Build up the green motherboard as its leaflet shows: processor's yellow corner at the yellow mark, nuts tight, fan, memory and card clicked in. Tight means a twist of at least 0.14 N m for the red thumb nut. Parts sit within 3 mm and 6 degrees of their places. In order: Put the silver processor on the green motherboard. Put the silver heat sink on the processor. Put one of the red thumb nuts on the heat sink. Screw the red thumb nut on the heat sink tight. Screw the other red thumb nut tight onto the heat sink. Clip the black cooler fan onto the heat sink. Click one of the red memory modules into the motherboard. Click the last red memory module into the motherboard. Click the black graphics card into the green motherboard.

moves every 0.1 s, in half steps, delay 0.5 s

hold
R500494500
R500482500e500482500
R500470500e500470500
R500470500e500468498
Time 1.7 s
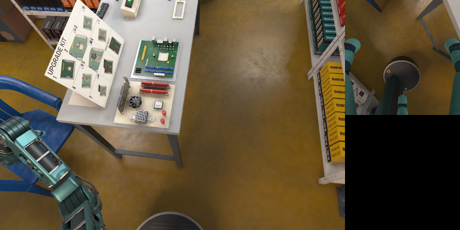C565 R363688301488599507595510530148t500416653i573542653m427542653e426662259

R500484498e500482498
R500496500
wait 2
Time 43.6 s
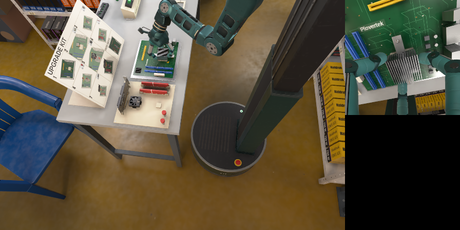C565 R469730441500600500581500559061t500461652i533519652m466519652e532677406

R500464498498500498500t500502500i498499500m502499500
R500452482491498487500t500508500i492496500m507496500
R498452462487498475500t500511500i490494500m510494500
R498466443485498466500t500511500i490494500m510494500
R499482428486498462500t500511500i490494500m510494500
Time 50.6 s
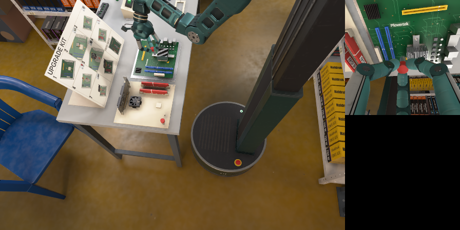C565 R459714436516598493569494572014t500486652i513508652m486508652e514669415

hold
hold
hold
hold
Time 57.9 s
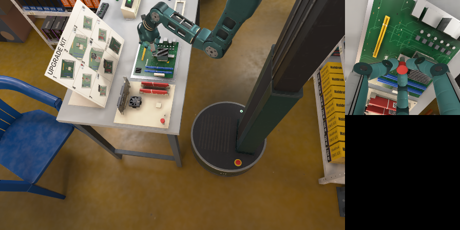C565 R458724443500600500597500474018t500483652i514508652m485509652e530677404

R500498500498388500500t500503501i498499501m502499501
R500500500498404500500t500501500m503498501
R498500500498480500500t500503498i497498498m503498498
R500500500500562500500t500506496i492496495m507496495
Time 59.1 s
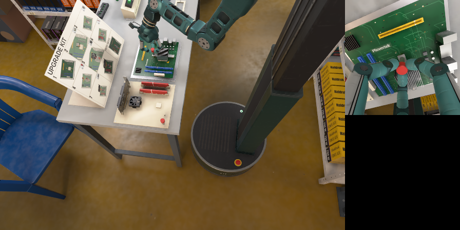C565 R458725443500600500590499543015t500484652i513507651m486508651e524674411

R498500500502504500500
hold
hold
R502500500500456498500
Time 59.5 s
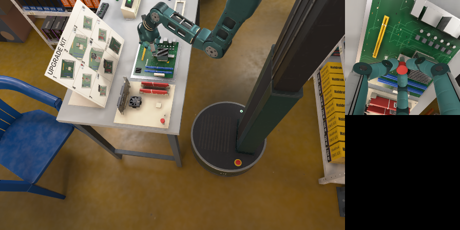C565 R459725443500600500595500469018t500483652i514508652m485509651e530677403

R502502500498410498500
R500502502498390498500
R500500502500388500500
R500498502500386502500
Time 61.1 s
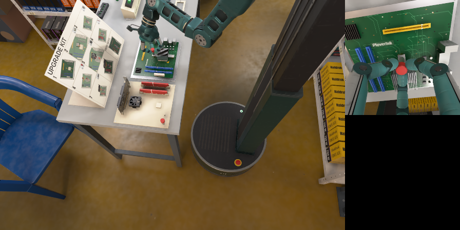C565 R459725444501600500579499561015t500483652i513507651m486508651e522672414

R500498500502440500500t500499500
R500500502500398500500
R498500502500388500500
R498500502500388502500
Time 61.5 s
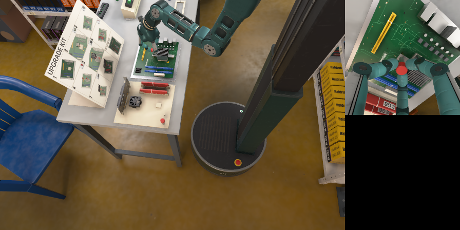C565 R459725443501600499599499484017t500482652i513508651m485508651e529676405

R498500502500388502500t500499500i501501501m500500501
R500500502498388500500t500501500i499500500m501500500
R498498500498404498500t500505498i494497497m505497497
R498498500500480500500t500509497i489494495m510494495
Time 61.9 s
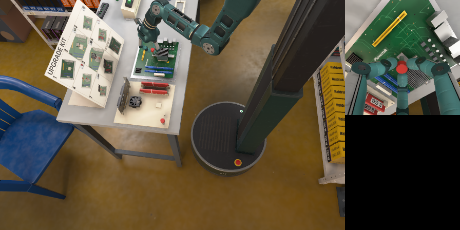C565 R459725443501600500597499526019t500481652i515509652m485509651e528676407

R500500500500562500500t500509496i489493494m510494495
R502498500500604500500t500506498i492495496m508495496
R502498500500612500500t500504498i494496497m506496497
R500500498500614500500t500506497i492496496m507496496
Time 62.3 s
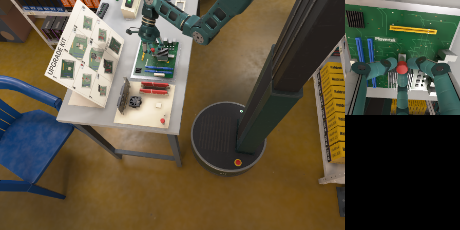C565 R459725443500600500547500588019t500481652i515509652m485509652e519671416

R500500500502614500500t500505498i494496497m506497497
R500500500502612500500t500501500i498499499m502499499
R500498500502596502500t500499500i501500500m499500500
R500498500502520502500t500499500i501501500
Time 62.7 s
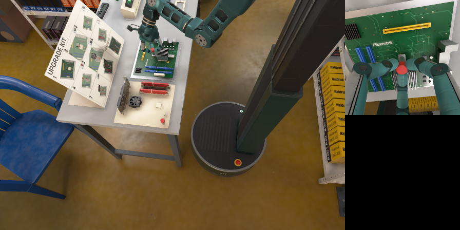C565 R459725443501600500579500561015t500483652i513508651m487508651e522672414

R500500500502438500500t500499500
R500502502500398500500
R500502502498388500500
R498500500498386500500
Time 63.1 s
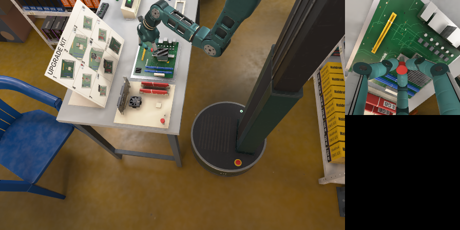C565 R459725443501600499599499484016t500483652i513508651m486508651e529676405

R498498500500386500500t500499500i499500501m498501501
R500498500500388500500t500501500i499499500m501500500
R500498500498404500500t500505498i494496497m505497498
R500500500498480500500t500509496i490494494m510494495
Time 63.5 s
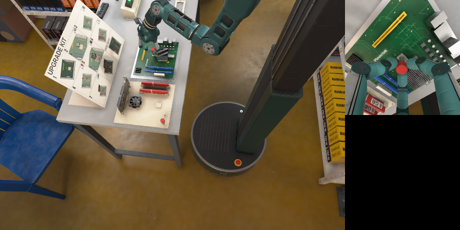C565 R459725443501600500597499525019t500481652i515508652m485509651e528676407

R500500500498560498500t500509496i489494494m510494495
R502498498500604498500t500506497i493496496m507496496
R500498498500612500500t500505498i494497497m506497497
R500498498500612502500t500506498i493496497m507496497
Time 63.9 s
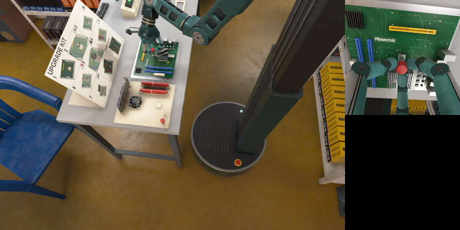C565 R459725443500600501547499588018t500481652i514508652m485509651e519671416

R500498498502614502500t500505498i494497497m506497497
R500500498502614500500t500502499i498499499m502499499
R498498500502596500500t500499500i501500500m499500500
R498498500502520502500
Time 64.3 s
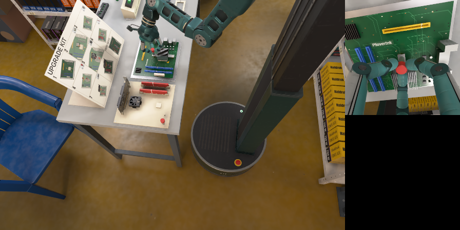C565 R459725443501600500580499561015t500482651i513507651m487508651e522672414

R500500500502438500500
R500500502500398500500
R498500502500388500500
R498500502500386500500
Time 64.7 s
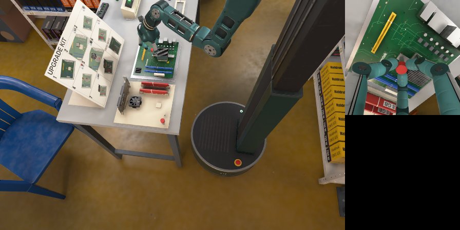C565 R459725443501600499599499484017t500482652i514508651m486508651e530676405

R500500500498386500500t500498501i501501501m498501502
R500500500498388500500t500502500i497498499m502499500
R500500500498404500500t500506497i492496496m507496496
R500500500498480500500t500509496i488493494m511494494
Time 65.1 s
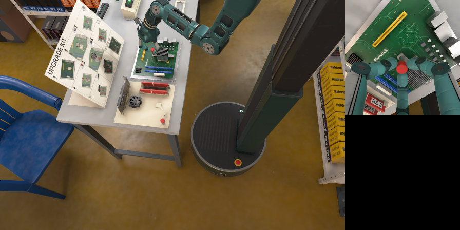C565 R459725443501600500597499526019t500481652i515508652m485508651e528676407

R500500500500562498500
R500498500500604500500t500505498i492496496m507496497
R500498498500612500500t500504498i494497497m505497497
R500498498500612500500t500505498i493496496m507496496
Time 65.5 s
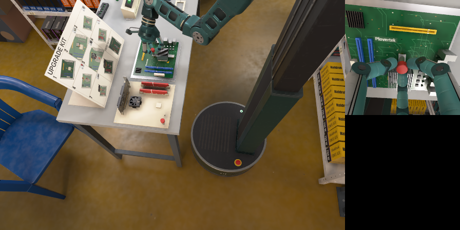C565 R459725443500600501547500588018t500482652i514508652m485508652e519671416

R500498500502612500500t500504498i494496497m506497497
R500498500502612500500t500501499i498499499m502499499
R500498500502596502500t500499500i501500500m499500500
R498498500502520502500
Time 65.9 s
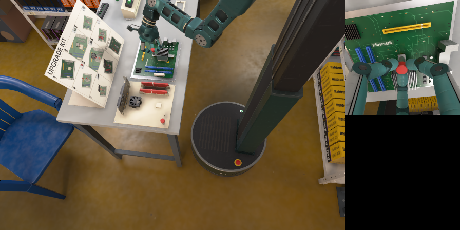C565 R459725443501600500580500561015t500483651i513507651m487508651e522672414

R500500500502440500500
R500500502500398500500
R500502502498388500500
R498500500498386500500
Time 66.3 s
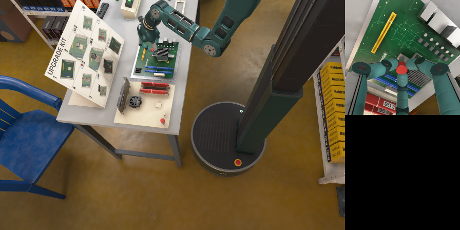C565 R459725443501600499599499484016t500482651i513508651m486508651e529676405

R500500500498386500500t500497501i500500501m498501501
R500498500498386500500t500500501i499499500m501500500
R500498498498402500500t500504498i494497497m506497497
R500500498498480500500t500509496i489494494m511494495
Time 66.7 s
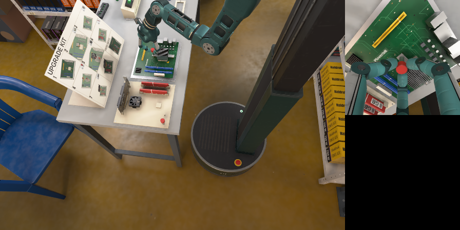C565 R459725443500600500597499525018t500481651i514508651m485509651e528676407

R500500500500562498500m510494495
R500498498500604498500t500505498i492496496m508496496
R500500498500612500500t500506498i492495496m509495496
R500500498500612502500t500507497i491495495
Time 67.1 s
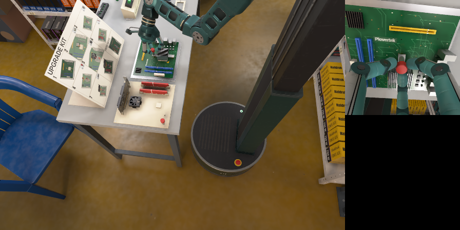C565 R459725443500600501547500588019t500480652i514508652m485509651e519671416

R500500498502612502500t500505498i493496497m507496497
R500500500502612500500t500502499i498499499m502499499
R498500500502604500500t500499500i501500500m499500500
R498498500502566502500
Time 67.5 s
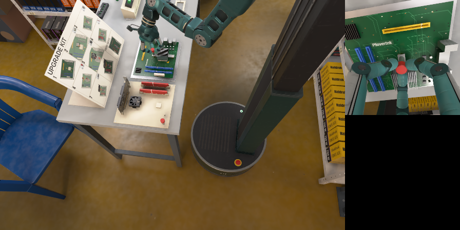C565 R459725443501600500580499561015t500482651i513507651m487508651e522672414

hold
R498500500500504500500
Rt500501500
Rt500502500i498499499m502499499
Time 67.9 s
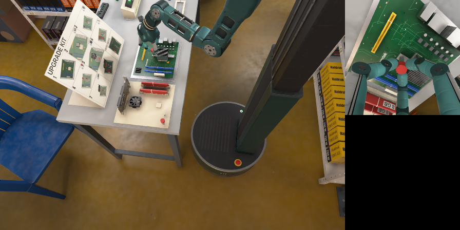C565 R459725443501600499599499484016t500482651i513508651m486508651e529676405

R500500500500492500500
R500502500500454500500
R500502500500414498500m502499499
R500502500500394500500i498499499m502499499
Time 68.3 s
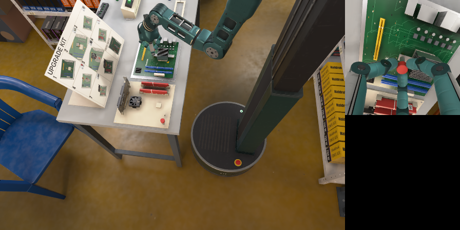C565 R459725443500600500593500464018t500481651i514508651m485509651e531677403

R500502500500388500500t500501499i497499499
R500500500500386500500m502499499
R500500500500386500500t500499500i499500500m500500501
R500500500498388500500t500503499i496497498m504498498
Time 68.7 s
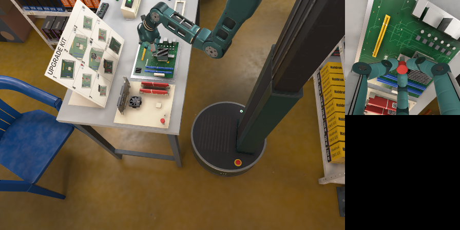C565 R459725443500600500599500486017t500482651i514508651m485508651e530677404

R498500500498404500500t500507498i491495496m508495496
R498500500498480500500t500509497i489494494m509495495
R500500500500562498500t500507497
R500498500500604500500
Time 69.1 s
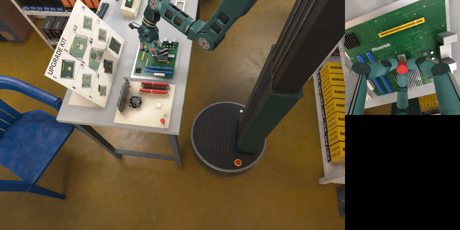C565 R459725443500600501578499563017t500482651i514508651m486508651e524674411

R500500500502614500500
R500500500502614500500
R500500500502612502500t500505498i493496496m506496497
R500500500502612502500t500502499i498499499m502499499
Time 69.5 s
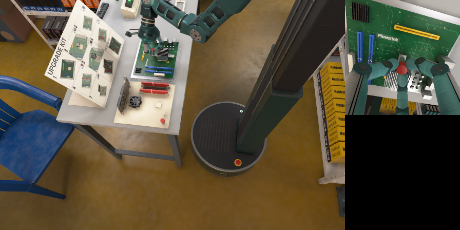C565 R458725443500600500549500587015t500483651i513508651m487508651e517669417

R500498500502596502500t500499500i501500500m499500500
R498500500502520502500
R500500500500440500500
R500500502500398498500
